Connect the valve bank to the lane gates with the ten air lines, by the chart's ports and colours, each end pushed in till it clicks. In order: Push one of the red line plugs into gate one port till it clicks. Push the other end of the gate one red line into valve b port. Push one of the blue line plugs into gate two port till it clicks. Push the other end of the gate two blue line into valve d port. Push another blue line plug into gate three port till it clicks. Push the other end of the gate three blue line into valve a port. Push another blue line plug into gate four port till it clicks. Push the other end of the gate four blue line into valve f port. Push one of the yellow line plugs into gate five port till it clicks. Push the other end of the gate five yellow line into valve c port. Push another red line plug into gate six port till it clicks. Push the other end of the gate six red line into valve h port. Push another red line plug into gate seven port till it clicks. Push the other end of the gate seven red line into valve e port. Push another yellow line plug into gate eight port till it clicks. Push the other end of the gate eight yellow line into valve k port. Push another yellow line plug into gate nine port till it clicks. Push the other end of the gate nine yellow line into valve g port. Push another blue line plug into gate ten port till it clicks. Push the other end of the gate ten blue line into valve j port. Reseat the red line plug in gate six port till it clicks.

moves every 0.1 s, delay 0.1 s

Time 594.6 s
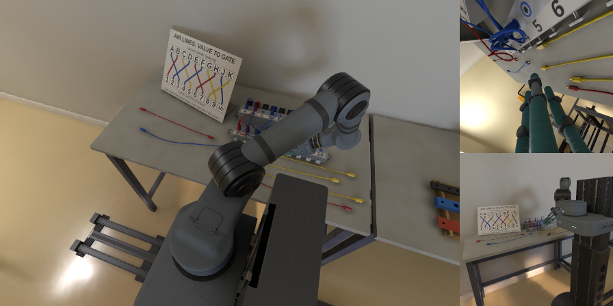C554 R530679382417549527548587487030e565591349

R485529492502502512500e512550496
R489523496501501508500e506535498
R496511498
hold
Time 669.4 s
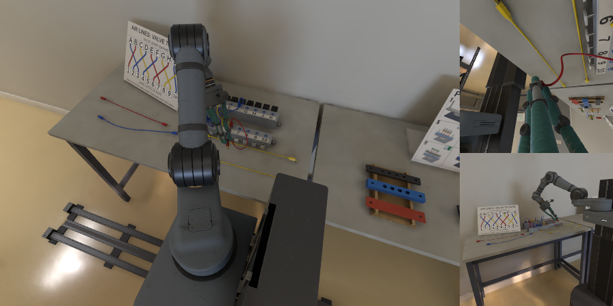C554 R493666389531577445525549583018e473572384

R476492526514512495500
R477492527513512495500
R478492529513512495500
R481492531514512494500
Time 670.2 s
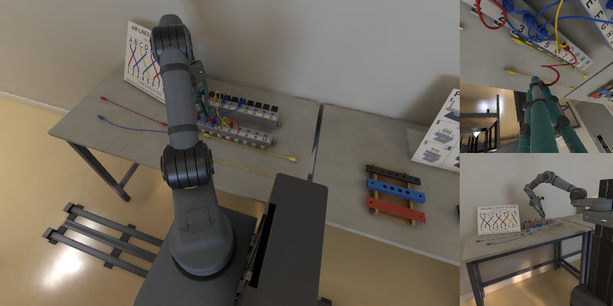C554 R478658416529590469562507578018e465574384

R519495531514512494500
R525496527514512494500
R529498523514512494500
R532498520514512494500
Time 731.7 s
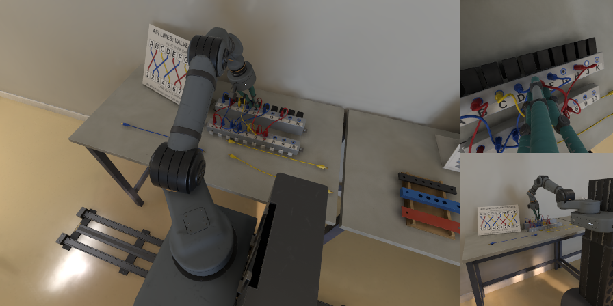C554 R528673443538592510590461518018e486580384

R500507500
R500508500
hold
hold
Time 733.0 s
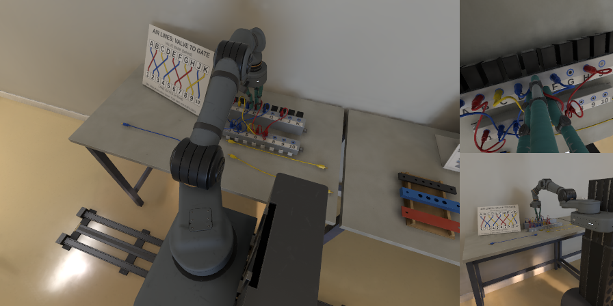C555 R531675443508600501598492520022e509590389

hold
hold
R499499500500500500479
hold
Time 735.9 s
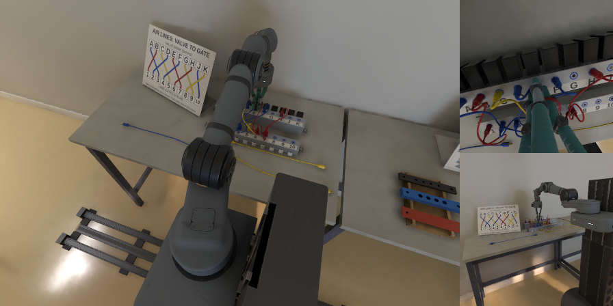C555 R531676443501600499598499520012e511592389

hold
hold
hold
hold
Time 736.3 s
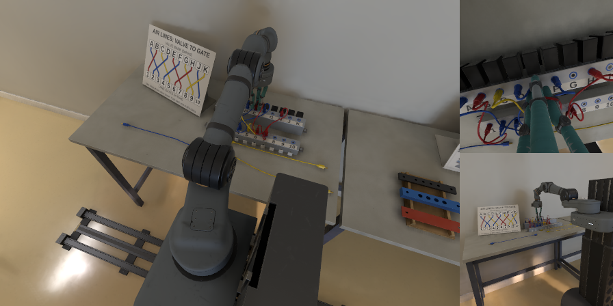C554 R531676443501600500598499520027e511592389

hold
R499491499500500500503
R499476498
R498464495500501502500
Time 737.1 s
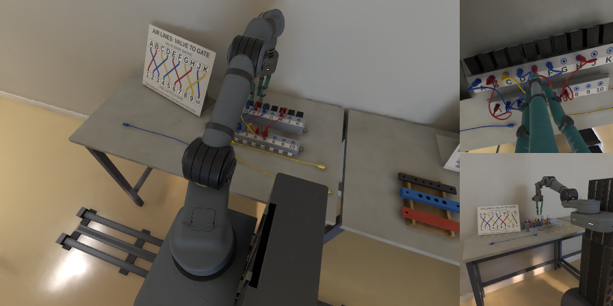C554 R530657438492600502599507515030e514577382

R497494474502508517500
R496498470502508516500
R495501466502508516500
R494504464502508516500
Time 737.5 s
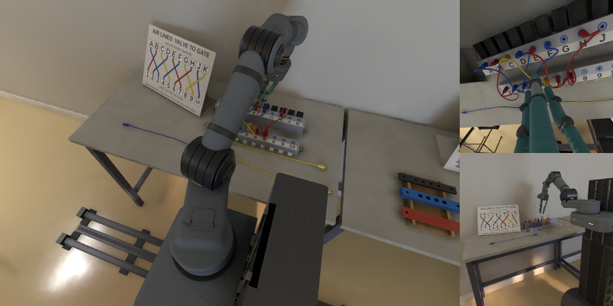C554 R529655426470595508595530504030e520568372

R495506463502508516500
R495509462502508516500
R495512461501508516500
R495514461501508516500
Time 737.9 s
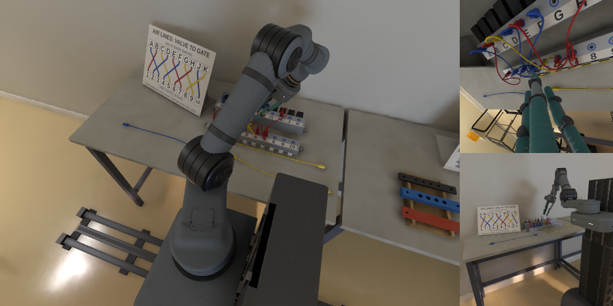C554 R526659409450585517585552494030e528565361

R494516461502508516500
R494519463502507516500
R494520465502507516500
R494521468501508516500
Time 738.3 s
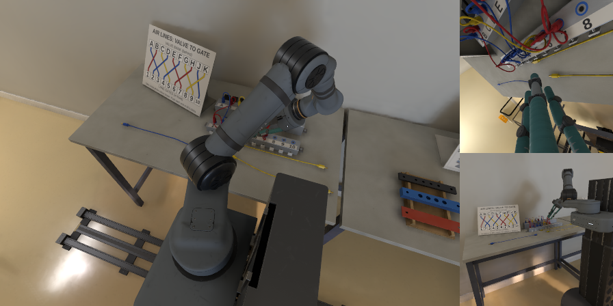C554 R523667392434570527569571488030e542571353

R494522471501508515500
R494524475502508515500
R494524479502507515500
R494525485502507514500
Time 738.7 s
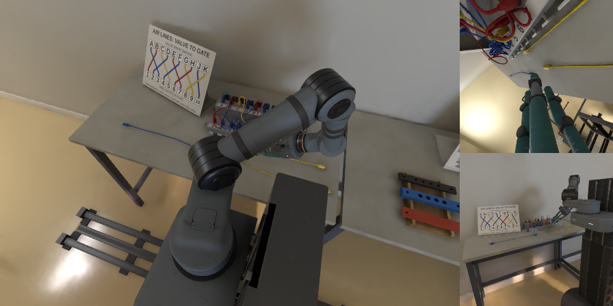C554 R520677380423551538548586483030e558587344

R493527491501506512500
R494522495501504507500
R497510498500502502500
R499502500
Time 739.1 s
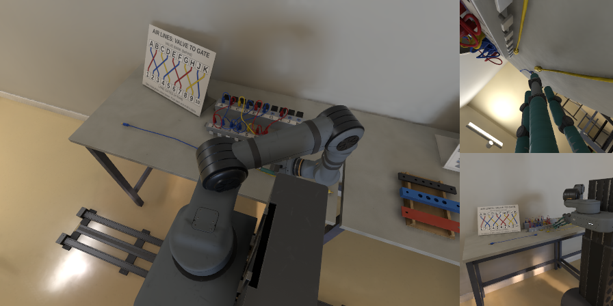C555 R517687376419537545533593482030e564602340

hold
R500500500
hold
hold
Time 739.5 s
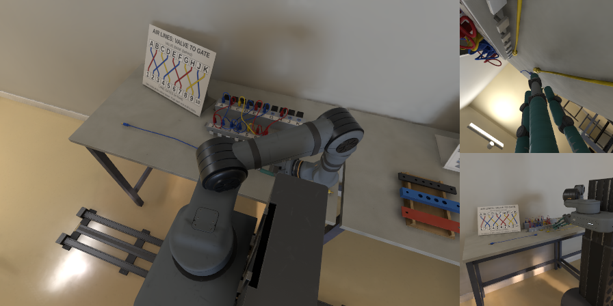C555 R518687377419538545533592481030e564601340

R500501500
R501501500
hold
R500500500
hold
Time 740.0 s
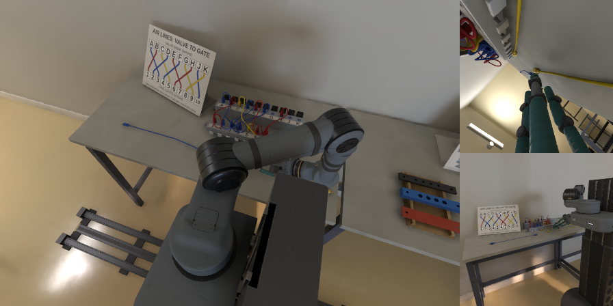C554 R518687377419538545534592481030e564602340

R497500501
R486503509
R474506517
R472510518
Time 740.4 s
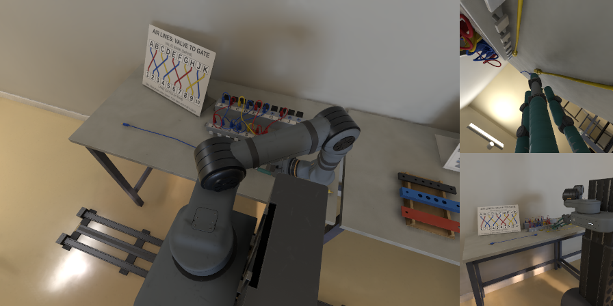C554 R512688381419538545533592482030e561603344

R479511513499500500496
R490510506
R498508502
R501505500
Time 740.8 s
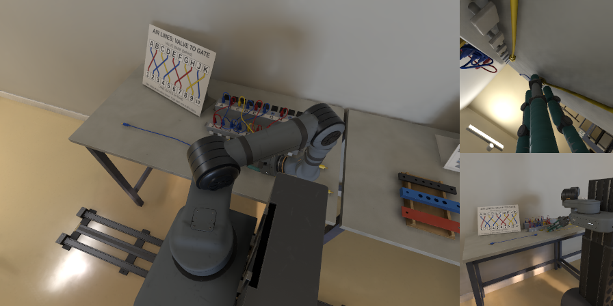C554 R506692384419538545533592481026e558606348

hold
hold
R500502499500500499495
hold
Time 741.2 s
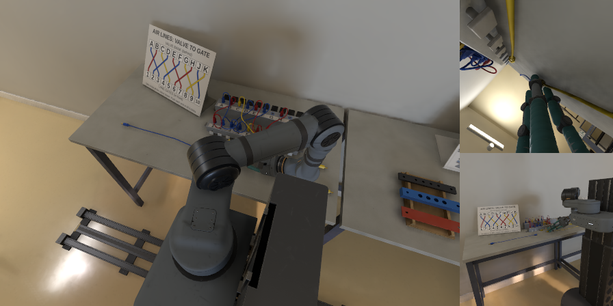C554 R506692384419538545533593481025e558607348

R501503500
R500502499
hold
R500502499499500499479
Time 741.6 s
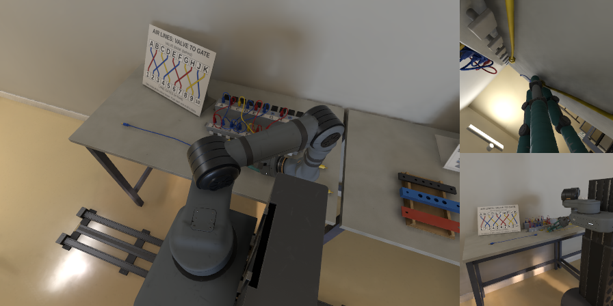C554 R506693384419538545533593482021e558607348

hold
hold
hold
hold
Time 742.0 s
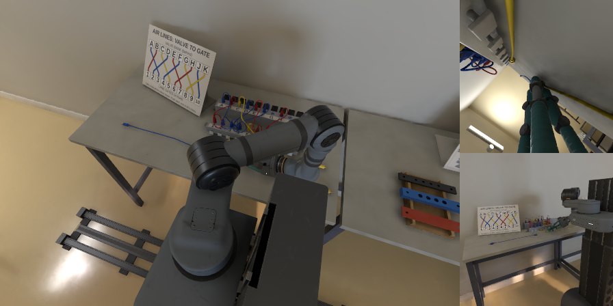C554 R506693384420538546533592481018e558607348

hold
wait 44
R500500499
R500495499
R500489499
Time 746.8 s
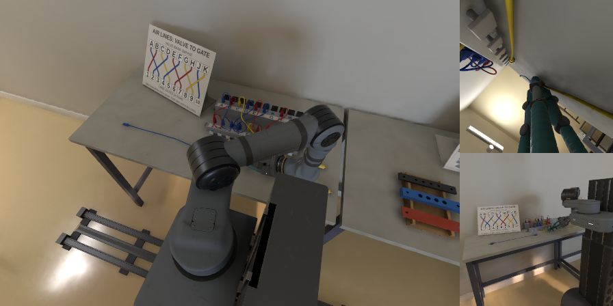C555 R506692384420539545534592481018e557606348

R500481499
R500478500
R500485500
hold
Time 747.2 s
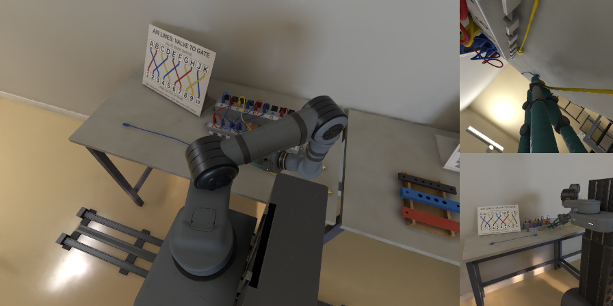C554 R506684384420540545534592480018e556598348

hold
hold
hold
R500498501500500499500
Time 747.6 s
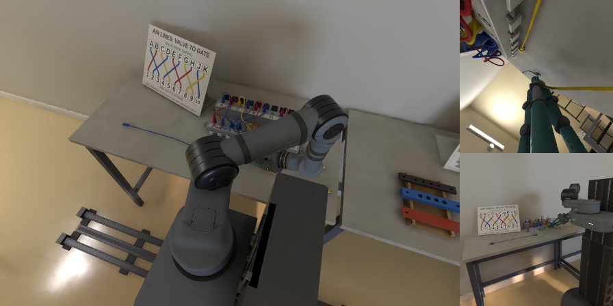C554 R506684384420539545534592481018e556598347

R501486502499498494500
R503474502498496489500
R505472503498494486500
R507476505498493484500
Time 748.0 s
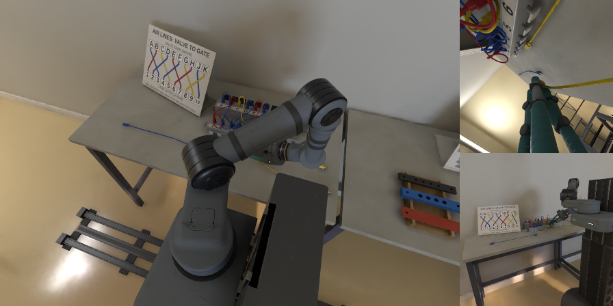C554 R508675385425552540548585481018e548581349

R510479507497493484500
R512481508497493484500
R513483508497493484500
R515485509497494484500
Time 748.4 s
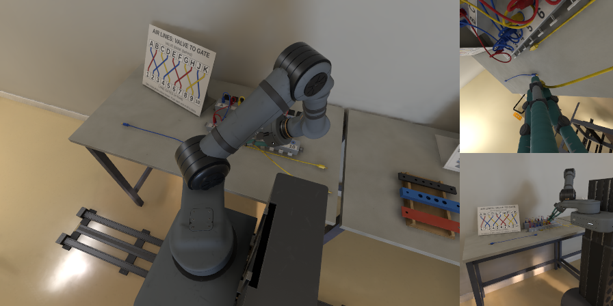C554 R513667388437572530570569483018e532565351

R516487509498494484500
R518488510498494483500
R518490510497494483500
R519492511497494483500
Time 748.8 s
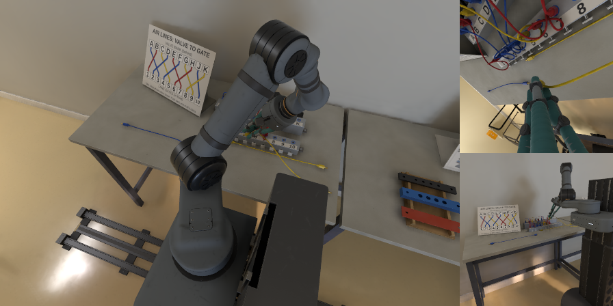C554 R521661392455587522587548488018e520557352

R520494511497494483500
R520496510497494483500
R520498510497494483500
R520500510498494482500
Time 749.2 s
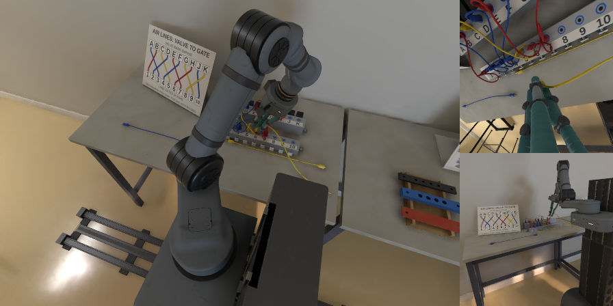C554 R530659397477596514597524495018e512554354

R519502510498493482500
R518504509497493482500
R518506508497494482500
R517507508497494482500
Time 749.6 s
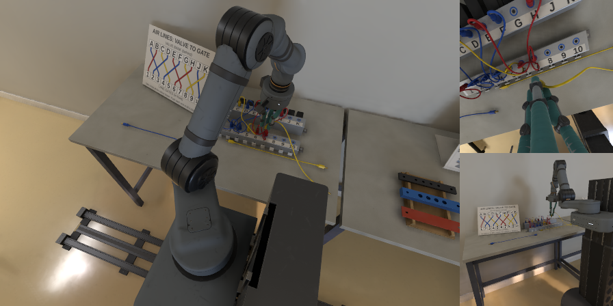C555 R538661401502600509600498504018e505554357

R515510507497494482500
R513512506497494483500
R512515504497494482500
R511519504497495483500
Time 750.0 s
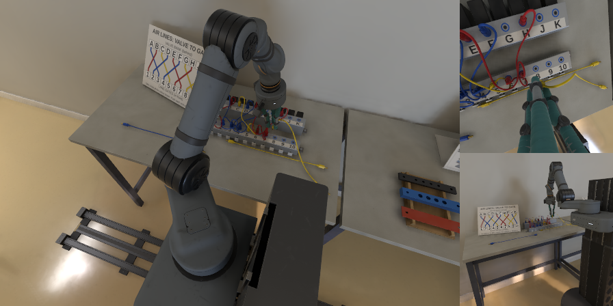C555 R545666404526596506595473514018e499558362

R507522503498496489500
R505522502499498495500
R503515500
hold
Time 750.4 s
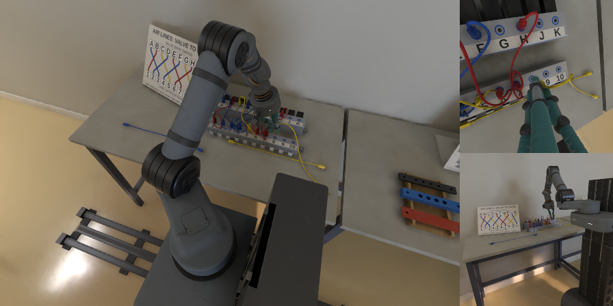C555 R547674405536593506591464518018e497565365

hold
hold
hold
hold
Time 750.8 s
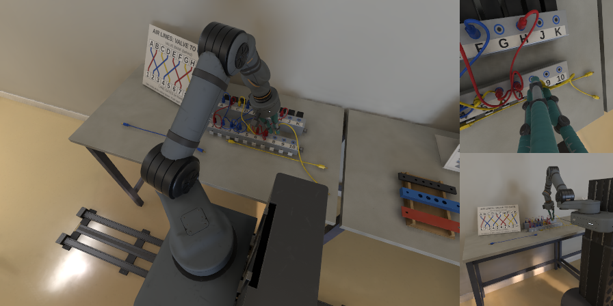C555 R547674405536593506591464518018e497565365

hold
hold
R500507500500501499500
R500513500499501499500
R500511500
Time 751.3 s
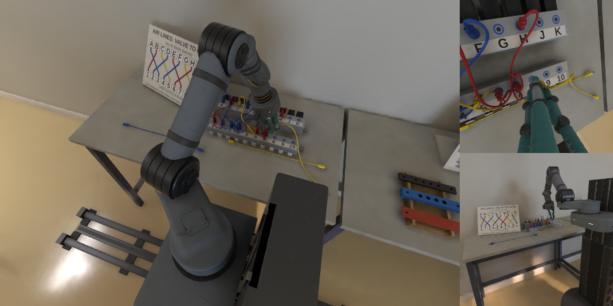C554 R547676405536593505591463518018e497567367

R500508500
R500506500
R500506500
R500506501
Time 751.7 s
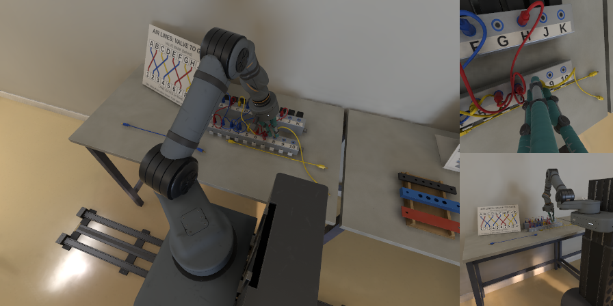C554 R547679406537593505591463518018e497569368

R500507500
hold
hold
hold
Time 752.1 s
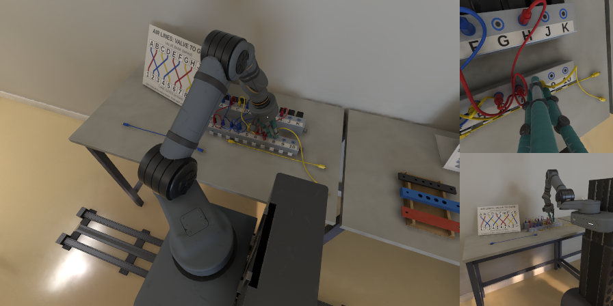C554 R547681406537593505591463518018e497570368

R500503500499500502510
R501501500499500507504
R502499500498500513500
R505498500498500516500
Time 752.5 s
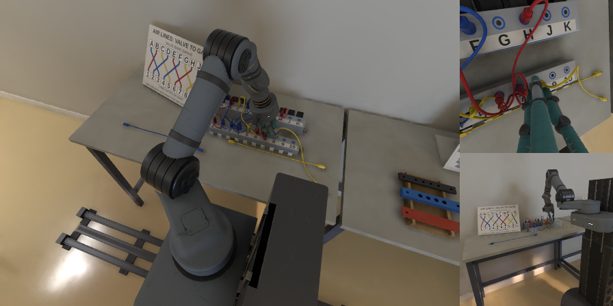C555 R547681405531595503593469518022e504568369

R506499501499500517500
R506500502499500518500
R505500502499499517500
R503501502500499511500
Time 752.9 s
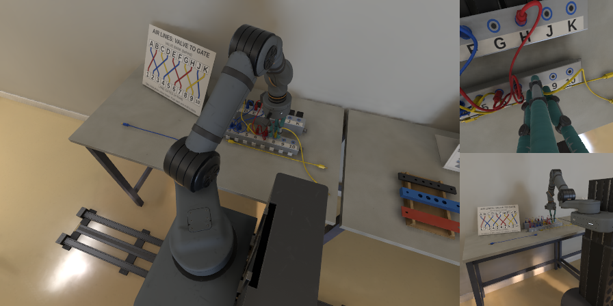C554 R550681406507600500598493518022e519570370

R501500501500500505500
hold
R499500500500500500478
hold
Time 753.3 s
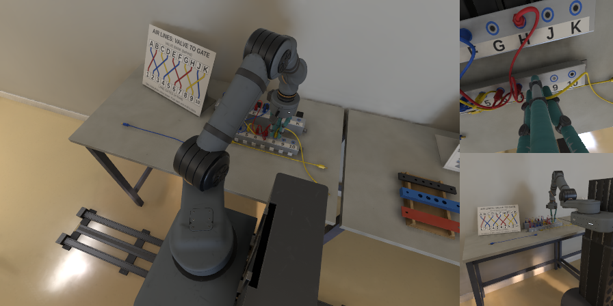C554 R550681406500600500598500519022e521571371

hold
hold
hold
hold
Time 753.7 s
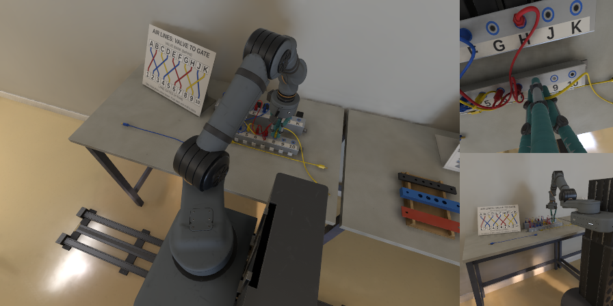C555 R550681406500600500598500519012e521571371

hold
R500503500
R500507500
R500510500
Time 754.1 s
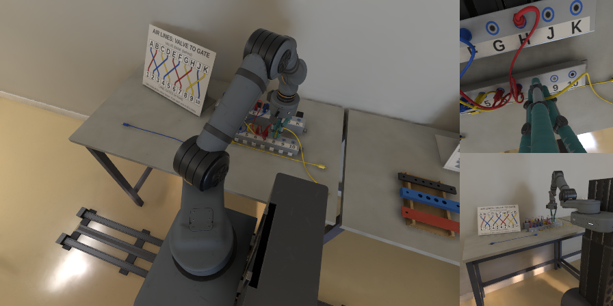C554 R550681406501600500598499519012e521571371

R500512500
R500513500
R500511500
hold
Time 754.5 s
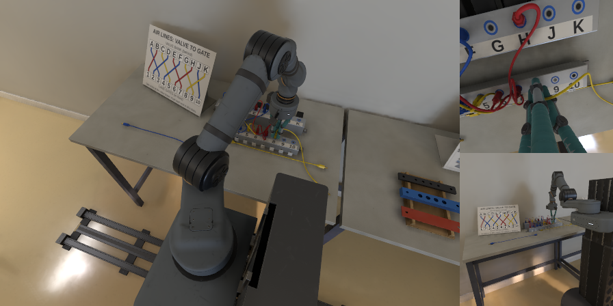C554 R550683407501600500598499519012e522572372

hold
R500506500
R500501500
R500499500
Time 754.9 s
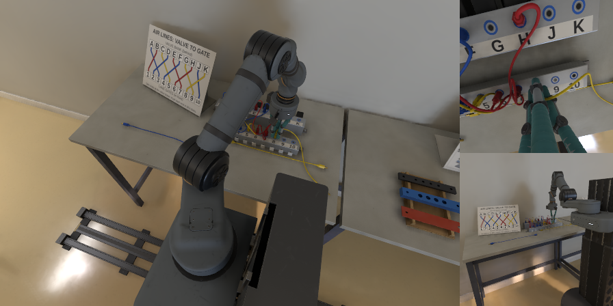C554 R550683406501600500598500519012e521571371

R500498500
hold
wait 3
R500496500
hold
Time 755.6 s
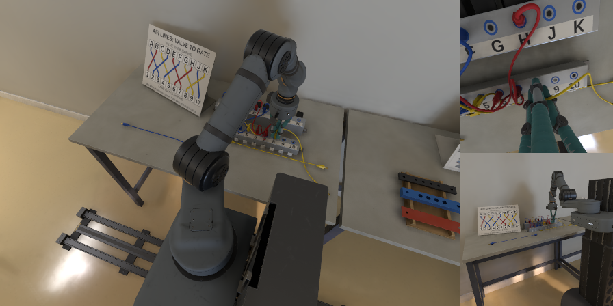C555 R550683406500600499598500519012e521571371

hold
R500496500501500500515
hold
hold
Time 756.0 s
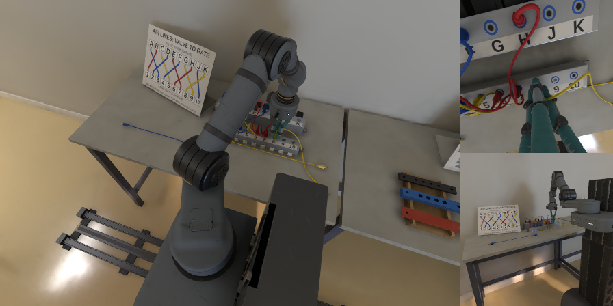C555 R550683406500600500598500519012e521571370

hold
hold
hold
hold
hold
